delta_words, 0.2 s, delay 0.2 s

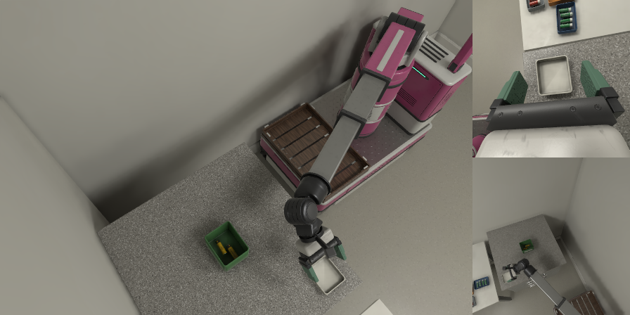R 260 1064 253, 44 64 -63, -82 -1 -58, 94. Camera 1145, 0 87 49, 100 -1 0

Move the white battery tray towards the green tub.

R right 13 down 25 near 15
